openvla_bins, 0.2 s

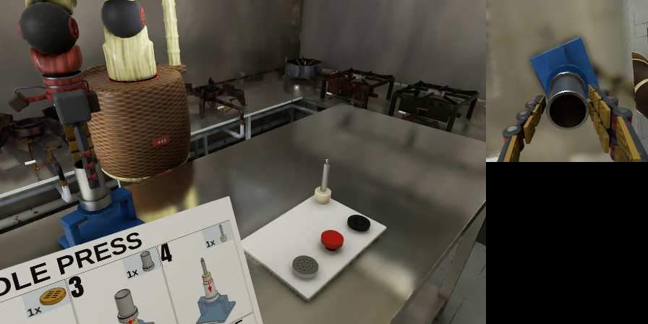R -321 20 673, 1 87 49, -53 -41 74, 62. Base. Camera 518, -1 -88 -48

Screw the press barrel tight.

128 128 128 127 53 87 121 128 128 128
